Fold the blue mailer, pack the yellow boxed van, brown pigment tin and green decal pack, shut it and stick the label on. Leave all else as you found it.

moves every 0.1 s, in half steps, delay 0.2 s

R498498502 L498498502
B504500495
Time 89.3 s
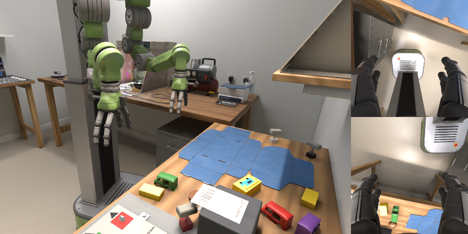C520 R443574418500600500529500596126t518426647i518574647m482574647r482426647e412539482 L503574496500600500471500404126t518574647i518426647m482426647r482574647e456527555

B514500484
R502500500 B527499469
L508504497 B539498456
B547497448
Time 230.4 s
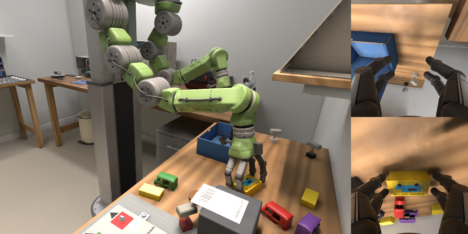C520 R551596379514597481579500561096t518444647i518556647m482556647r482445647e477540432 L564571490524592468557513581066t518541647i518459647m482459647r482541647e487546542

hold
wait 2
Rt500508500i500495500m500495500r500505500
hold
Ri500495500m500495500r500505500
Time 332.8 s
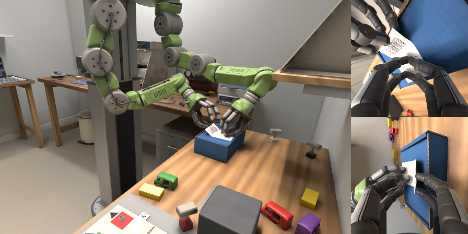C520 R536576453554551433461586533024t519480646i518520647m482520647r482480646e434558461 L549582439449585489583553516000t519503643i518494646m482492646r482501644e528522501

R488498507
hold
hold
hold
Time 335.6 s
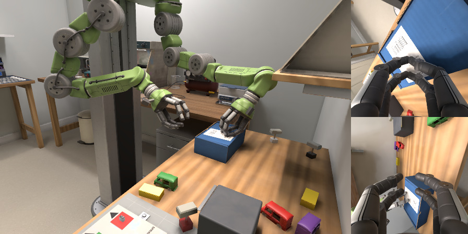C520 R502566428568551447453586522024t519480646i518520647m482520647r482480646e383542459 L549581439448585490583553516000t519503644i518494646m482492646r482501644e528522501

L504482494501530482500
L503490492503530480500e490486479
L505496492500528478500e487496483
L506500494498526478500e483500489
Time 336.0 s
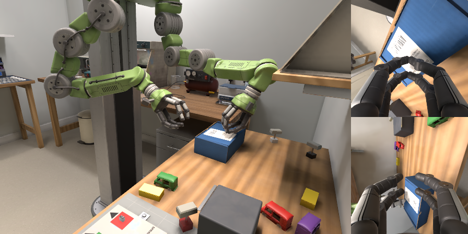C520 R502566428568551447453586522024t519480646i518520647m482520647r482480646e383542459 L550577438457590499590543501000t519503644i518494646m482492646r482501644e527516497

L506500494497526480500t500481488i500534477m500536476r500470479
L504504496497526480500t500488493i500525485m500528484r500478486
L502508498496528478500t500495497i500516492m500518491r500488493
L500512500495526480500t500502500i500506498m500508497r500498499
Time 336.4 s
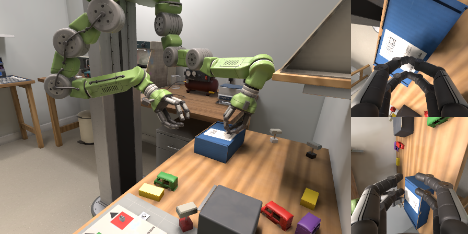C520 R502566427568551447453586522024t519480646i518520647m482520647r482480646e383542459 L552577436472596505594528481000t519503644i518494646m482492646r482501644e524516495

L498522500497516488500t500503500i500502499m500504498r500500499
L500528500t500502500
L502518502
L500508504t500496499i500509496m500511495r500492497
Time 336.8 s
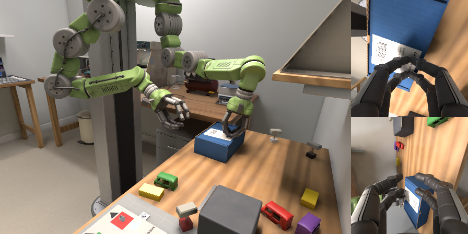C520 R502566428568551447454586522024t519480646i518520647m482520647r482480646e383542459 L552581435484599506593517466000t519507644i518494646m482492647r482505645e519519496

L498494504t500486494i500524487m500526486r500478488
L492482507t500478487i500535475m500538474r500467476
L481476515t500477487i500535475m500537474r500466476
L468482524t500505502i500499501m500499501r500503502
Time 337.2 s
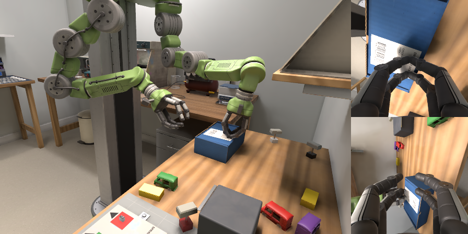C520 R502566427568551447453586522024t519480646i518520647m482520647r482480646e383542459 L553580435484599506593517466000t519505644i518495645m482493646r482503644e519519495

Re500500498 L462496527t500502502i500500501m500501501r500502502e474504528
L466508525t500501502r500501502
L479522516i500501500m500503500
L490528507t500497501i500502500
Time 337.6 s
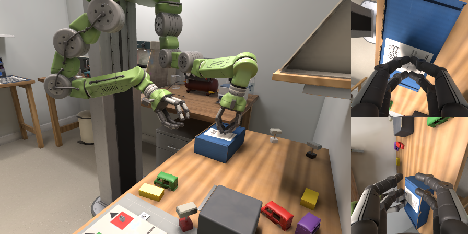C520 R502565428568551447454586522024t519480646i518520647m482520647r482480646e383542459 L546578440484599506593517467000t519508646i518494647m482492647r482506646e515519500

L498520502t500492496i500514493m500515493r500487493
L500500502500500500500t500483491i500529483m500529483r500474485
L498498502t500476484i500540471m500540471r500463473
hold
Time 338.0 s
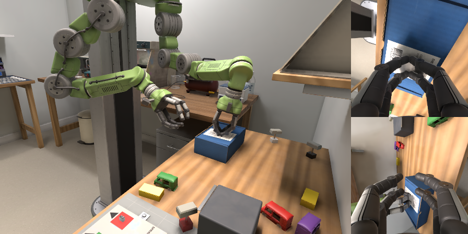C520 R502566428568551447454586522024t519480646i518520647m482520647r482480646e383542459 L545581441484599506593517466000t519505645i518494647m482493647r482504646e513522502

Lr500464474
hold
hold
L496490506t499479486i500536474m500537474r500467476
L495482510t499485491i500528483m500528482r500475484
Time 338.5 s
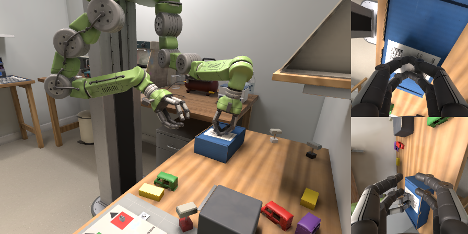C520 R502566428568551447453586522024t519480646i518520647m482520647r482480646e383542459 L544581441484599506593517467000t519504645i518495646m482494647r482503645e513522502

L483480515500500502500t500492495i500518490m500519489r500484491
L472486522t500499499i500508496m500509495r500494497
L466496525t500502500i500503499m500504498r500499499
L464508525r500499498
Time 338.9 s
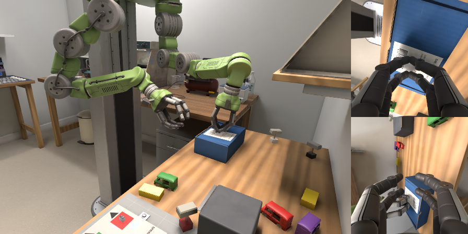C520 R502566427568551448453586522024t519480646i518520647m482520647r482480646e383542459 L542578443484598505593517467000t519506645i518495646m482493647r482504646e512521504

L475520518t500500499i500502498m500504497
L489528509
L496520504m500503498
L498508502i500503499
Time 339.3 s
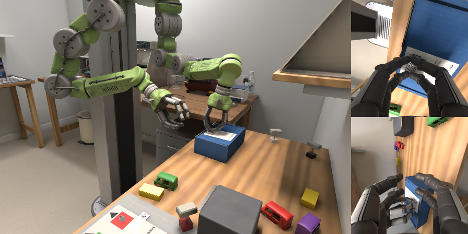C520 R502566428568551447454586522024t519480646i518520647m482520647r482480646e383542459 L536581448484599506593517467000t519508645i518495646m482493646r482506645e507524510

Lt500492497i500514493m500515493r500487494
Lt500482491i500528482m500529482r500473484
Lt500476486i500536473m500537473r500465475
Li500536474m500536474
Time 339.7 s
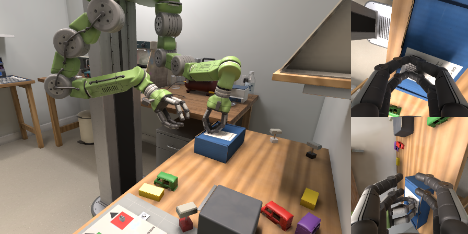C520 R502566428568551447453586522024t519480646i518520647m482520647r482480646e383542459 L536582447484599506593517467000t519506644i518495646m482494646r482505644e507525510

Rt500498500i500502500m500502500r500498500 L500502502r500466477
Rt500493500i500507500m500508500r500493500 L500488502t500486492i500526483m500527483r500476485
Rt500488500i500513500m500513500r500487500 L502466502t500509501i500498498m500499498r500504499
Rt500485500i500516500m500516500r500484500 L511452507500496500500t500526503i500471501m500473501r500530502
Rt500489500 L521448517500494500500t500531503i500466502m500468502r500534503
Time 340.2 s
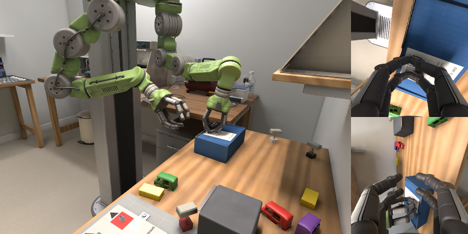C520 R502566428568551447453586522029t519477647i518522647m482522647r482478646e383542459 L536581448483598506593518467000t519505643i518495645m482494645r482503644e507525510

L539458535500490500500i500472502m500473502
L558470552500482500500m500487500
L569476561500478500500
L571476561500480500500
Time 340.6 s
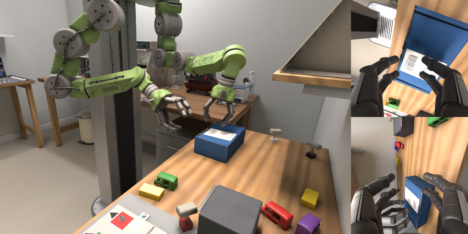C520 R502566427568551448454586522058t519463647i518537647m482537647r482463646e383542459 L541571451483599505594517471052t519535647i518467647m482466647r482534647e508519511

L571476561502480500500
L570476559502480500500
L570476559500480500500
L566478559500480498500
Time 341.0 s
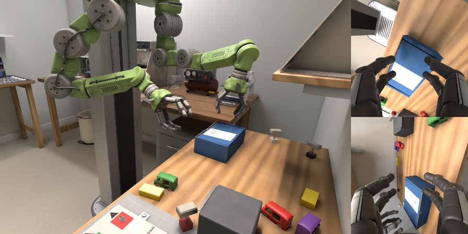C520 R502566428568551447453586522059t519462647i518538647m482538647r482462646e383542459 L557566464482598502598518487059t519538647i518462647m482462647r482538647e514516516

L543484541502486498500
L515492517
hold
hold
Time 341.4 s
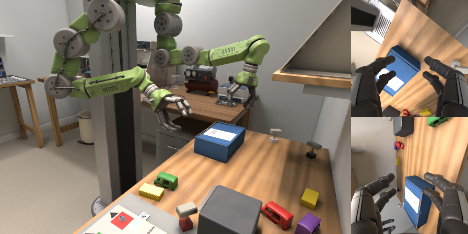C520 R502566428568551447453586522059t519462647i518538647m482538647r482462646e383542459 L570562475482598499598518500059t519538647i518462647m482462647r482538647e520513519

L498500500500500500500
hold
hold
hold
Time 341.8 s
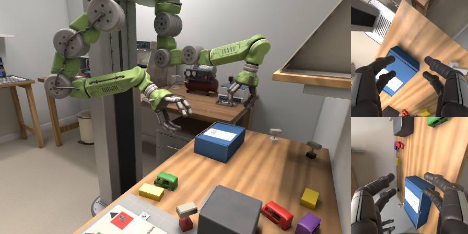C520 R502566428568551447453586522059t519462647i518538647m482538647r482462646e383542459 L571562475483598500598517500059t519538647i518462647m482462647r482538647e520513519

hold
hold
hold
hold
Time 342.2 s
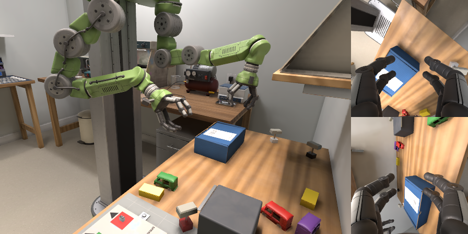C520 R502566428568551447453586522059t519462647i518538647m482538647r482462646e383542459 L571562475482598500598518500059t519538647i518462647m482462647r482538647e520513519

hold
hold
hold
hold
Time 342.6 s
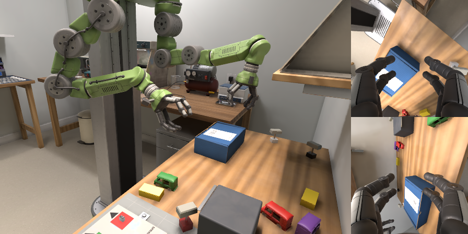C520 R502566428568551447453586522059t519462647i518538647m482538647r482462646e383542459 L571562475483598500598517500059t519538647i518462647m482462647r482538647e520513519

done
